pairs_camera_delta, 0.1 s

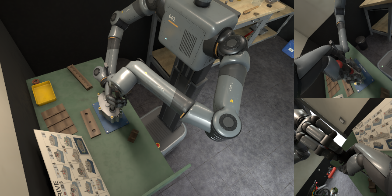R -107 6 861, 93 35 -14, -37 75 -55, 4, tips 17 37 123, 24 57 124, 6 57 125, -14 57 121. L -130 -33 823, -10 57 82, 42 77 -48, 28, tips 17 -24 124, 25 -68 125, 6 -69 124, -13 -40 64. Base. Camera 1807, 10 -57 -82

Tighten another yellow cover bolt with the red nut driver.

R: position x=+1 y=+0 z=+0 rotation rx=+0.0 ry=-0.1 rz=+0.0 grip=-1 thumb thumb_x=+0 thumb_y=+0 thumb_z=+0 index index_x=+0 index_y=+0 index_z=+0 middle middle_x=+0 middle_y=+0 middle_z=+0 ring ring_x=+0 ring_y=+0 ring_z=+0 | L: position x=+2 y=+0 z=+1 rotation rx=+2.1 ry=-12.7 rz=-19.0 grip=+10 thumb thumb_x=+0 thumb_y=+5 thumb_z=+0 index index_x=+1 index_y=-7 index_z=+0 middle middle_x=+0 middle_y=-6 middle_z=+0 ring ring_x=+0 ring_y=+0 ring_z=+1
